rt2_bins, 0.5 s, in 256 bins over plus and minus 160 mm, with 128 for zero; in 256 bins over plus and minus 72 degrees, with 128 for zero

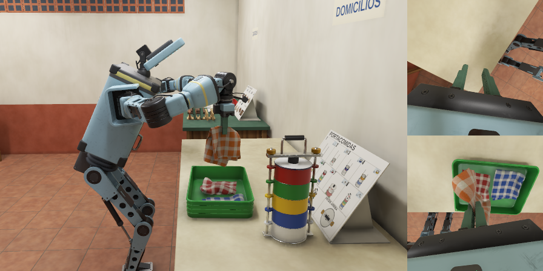R 469 -444 259, 0 0 -100, 19 -98 0, 4. L 413 242 185, 7 -25 -97, -96 -27 0, 33. Base. Camera 264 -1730 580, 9 96 -25, 100 -9 0

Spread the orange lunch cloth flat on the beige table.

0 139 179 159 129 128 160 240 128 128 128 128 128 128 178 128 128 128
